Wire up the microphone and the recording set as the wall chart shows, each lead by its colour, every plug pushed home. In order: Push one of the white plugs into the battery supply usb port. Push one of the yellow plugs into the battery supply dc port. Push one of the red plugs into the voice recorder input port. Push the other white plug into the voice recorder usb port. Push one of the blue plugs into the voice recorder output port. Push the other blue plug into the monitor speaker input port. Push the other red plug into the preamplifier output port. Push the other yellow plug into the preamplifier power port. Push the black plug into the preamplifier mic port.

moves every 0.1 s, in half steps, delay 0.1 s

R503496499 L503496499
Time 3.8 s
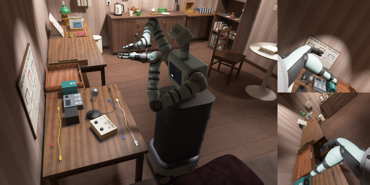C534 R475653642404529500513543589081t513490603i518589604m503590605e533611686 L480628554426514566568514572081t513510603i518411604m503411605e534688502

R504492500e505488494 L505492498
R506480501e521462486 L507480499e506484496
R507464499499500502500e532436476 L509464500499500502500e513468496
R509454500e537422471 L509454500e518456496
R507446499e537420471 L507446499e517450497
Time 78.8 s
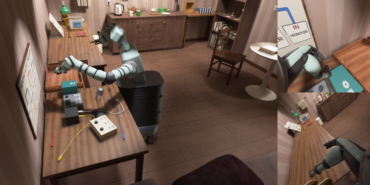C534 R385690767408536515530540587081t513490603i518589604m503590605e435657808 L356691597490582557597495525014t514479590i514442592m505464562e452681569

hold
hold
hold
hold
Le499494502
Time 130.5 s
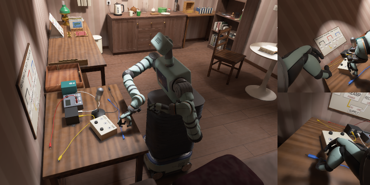C534 R484735499507587452400504494014t514521590i514559591m505536562e485688593 L523684479441575528580559509015t514480591i514441592m505463562e597730482

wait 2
R500506491494502499500e507498490
R499518479487504500500e514498485
R502532470479506501500e522516482
R500540464476506499500e531534482
R500544473480504499500
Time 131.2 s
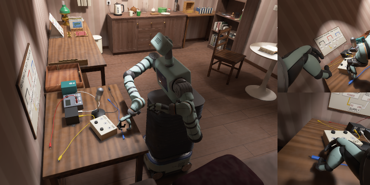C534 R484739494505583444400504496014t514521590i514559591m505536562e488689591 L523684479441575528580559509015t514480591i514441592m505463562e597730481

R501544489t500502500i500497500
R500534500496500500500t500504500i500495500
R499520502
R501510503t500503500i500495500m500500501
Ri501495500
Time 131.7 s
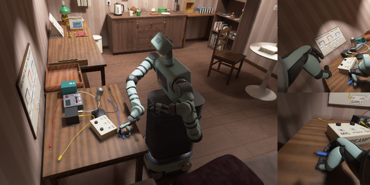C534 R483750489505577436400504498009t514524590i515554592m505536561e493697589 L523684479441576528580559509015t514480591i514441592m505463562e597730481

Rt500502500i500495500
Rt500502500i500501500
Rt501503500i500502500
Rt500503500
Rt500503500
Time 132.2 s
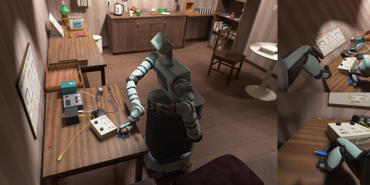C534 R483750490505577436400504498005t514527591i515553592m505536561e493697589 L523684479441575528580559509015t514480591i514441592m505463562e597730482

Rt500503500
Rt500503500
Rt500499499i500499499
Rt501506496i501491496m500501500
Rt502514491i503485491m500500498
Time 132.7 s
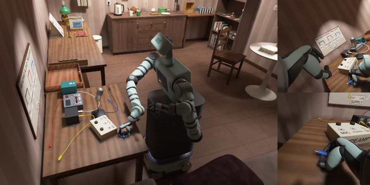C534 R483750490505577436400504498003t515530591i515553592m505536561e493697589 L523684479441575528580559509015t514480591i514441592m505463562e597730481

Rt503519488i504482488m500500497
Ri504484490m500500498
Rm500500498
Rt503517490i503486493m500500498
Rt502512493i502489495m500500498
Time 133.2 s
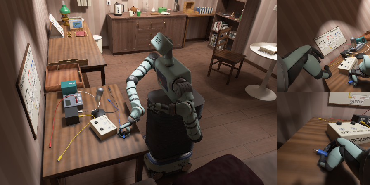C534 R483750489505577436400504498000t515531589i515549589m506537557e493697589 L523684479441575528580559509015t514480591i514441592m505463562e597730481

Rm500500498
Rt501508495i501493497m500500498
Rt501507496m500500498
Rt501508496m500501498
hold
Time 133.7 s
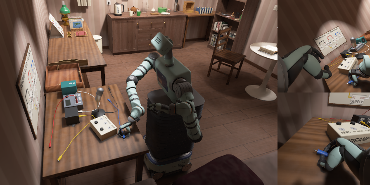C534 R483750489505577436400504498000t515530590i515550590m506537554e493697589 L523684479441575528580559509015t514480591i514441592m505463562e597730481

hold
hold
hold
R501488503501500503500
R501474503502498505500
R499458502504494509500
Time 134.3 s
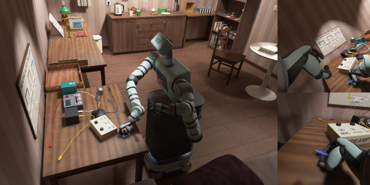C534 R483749489504577437400503497001t515530590i515550590m506538553e493697589 L523684479441575528580559509015t514480591i514441592m505463562e597730481

R498448504507490513500
R496446507512486517500
R496450512514484521500
R496456513515482523500
R494460513517480524500
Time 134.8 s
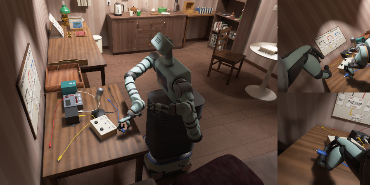C534 R482736491498584445402488485001t515530590i515550590m506538553e489689590 L523684479441575528580559509015t514480591i514441592m505463562e597730481

R495462515519480525500
R496464518519480525500
R496468522517480524500
R496470525517480524500e485464513
R496472527517480524500t501509495e485462513
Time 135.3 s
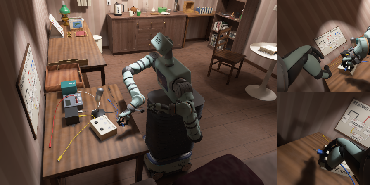C534 R480727496485590460414469461001t515530590i515550590m506538553e484678593 L523684479441575528580559509015t514480591i514441592m505463562e597730481

R496472527517480524500i501493497
R496474527519480525500
R497476528519480525500t501508496
R499478529519480525500
R499480529517480524500
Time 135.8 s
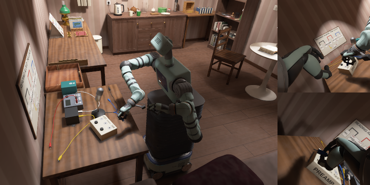C534 R478721504470591471433458439001t515531589i515550591m506538553e480669598 L523684479441575528580559509015t514480591i514441592m505463562e597730481

R499480529517480524500
R499482529519482525500e496466513
R497482528518482527500e498464513
R497482528519480525500
R500482527517480524500
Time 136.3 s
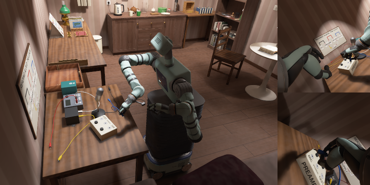C534 R476717511454586478455456422001t515531589i515550591m506538553e478661601 L523684479441575528580559509015t514480591i514441592m505463562e597730481

R499484529517480524500
R499484529519480525500
R498484526519482525500
R498486526517482524500
R500488527517480524500e501470516
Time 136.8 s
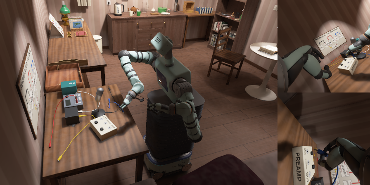C534 R475713519436575482484464408001t515531589i515550591m506538553e477652607 L523684479441575528580559509015t514480591i514441592m505463562e597730481

R499488529519480525500e505468512
R499488529519482525500
R500488527517480524500
R498488526519480525500
R499492529519482525500
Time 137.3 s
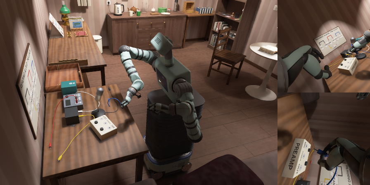C534 R474710525425562480507478403001t515531589i515550591m506538553e477646611 L523684479441575528580559509015t514480591i514441592m505463562e597730481

R500490531517480524500
R493490541515482523500e500474527
R488490555514484521500e499468538
R479488572513488515500t501509495i502492496
R471486589508494511500t501511494i502490495
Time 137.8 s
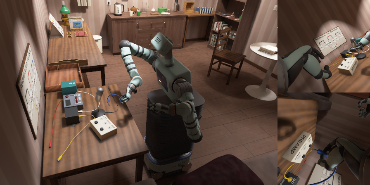C534 R472708536416548474527496404001t515531589i515550591m506538553e478638618 L523684479441575528580559509015t514480591i514441592m505463562e597730481

R463488596t501513493i502488494e480488593
R458488597502500501500t501515492i502486492e487488603
R454488596500500500500t502516490i503485490e492494610
R451486594t502518489i503483489e500502612
R447486592t503517489e509504616
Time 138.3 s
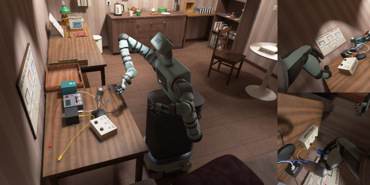C534 R460705562415546473530500405000t514532589i516550591m506538553e474634645 L523684479441575528580559509015t514480591i514441592m505463562e597730481

R444486590t503518489i503482489e519508614
R439484586e525514611
R436484582t503517490i503484490e528528606
R431484580t503515491i502486491e531530594
R427482575t503512494i502488494
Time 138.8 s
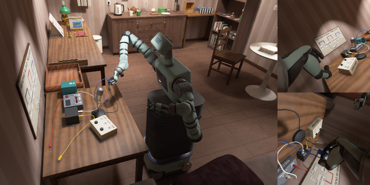C534 R444701585415546473530499405000t514532589i516549591m506538553e479638678 L523684479441575528580559509015t514480591i514441592m505463562e597730481

R422480566t502508496i501492496m500500499
R418480557
R411480543t501510495i502491495
R407478529t501512494i502489494
R403478514t502514492i503487492m500500501
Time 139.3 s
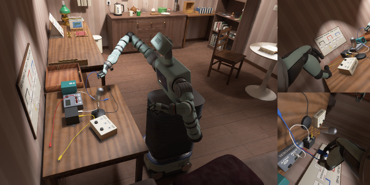C534 R420696601415546473530499405000t515531590i515550591m506538552e485645692 L523684479441575528580559509015t514480591i514441592m505463562e597730481

R403480498t502516491i503485491
R404486486t503517489i504483489
R407494476t503519488i504482488
R411512471
R420534471
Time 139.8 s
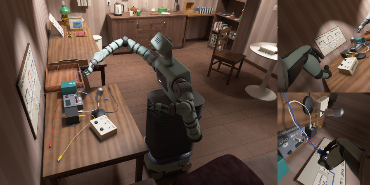C534 R392694598416547473530500405000t515532589i515550591m506538553e475652682 L523684479441576528580559509015t514480591i514441592m505463562e597730481

R437558475
R453576479
R470582485
R486580488
R495570493
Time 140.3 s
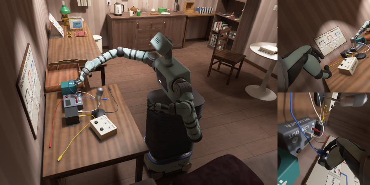C534 R377713593416547473530499405000t515532589i515550591m506538553e465670668 L523684479441576528580559509015t514480591i514441592m505463562e597730481

R499556497
R503538499t501515492i503485491m500500499
R503522499t501510495i502489494
R503508499t501507496i502491495
Rt501508496
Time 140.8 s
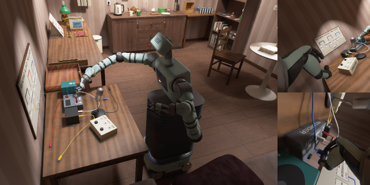C534 R377726592415546473530499404000t515531590i515550591m506538552e464682665 L523684479441576528580559509015t514480591i514441592m505463562e597730481

hold
hold
hold
hold
hold
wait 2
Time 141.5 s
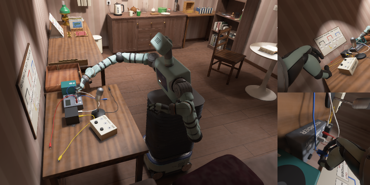C534 R377726592415546474529499404000t515531590i517550591m506538552e464682665 L523684479441575528580559509015t514480591i514441592m505463562e597730481

R504496502
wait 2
R501500498496500498500
R501504498495500497500
R498506499492500498500
R498506499492500498500
R502506501
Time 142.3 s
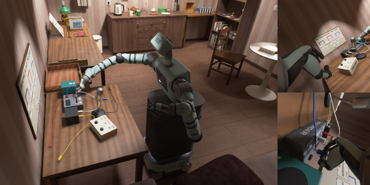C534 R376727591416546472529495405000t515531590i517550591m506538552e464685664 L523684479441575528580559509015t514480591i514441592m505463562e597730481

R504506502
R502506501
R502506501
R502506501
R502504501
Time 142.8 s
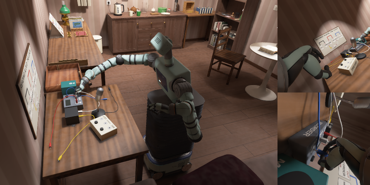C534 R376730591416546471529494405000t515531590i517550591m506538552e464688663 L523684479441575528580559509015t514480591i514441592m505463562e597730481

R504502502
R504502502t503511495i501489494m500500501
Rt504513493i501488492
Rt504515492i502486491
Rt504516490i501484489
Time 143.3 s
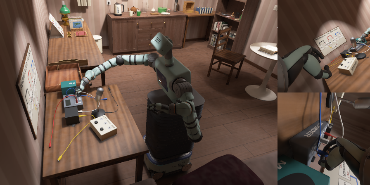C534 R376730591416546471529494405000t514531590i517550591m506538553e464688663 L523684479441575528580559509015t514480591i514441592m505463562e597730481

Rt505518489i502483488
Rt505519488
hold
hold
R501500503
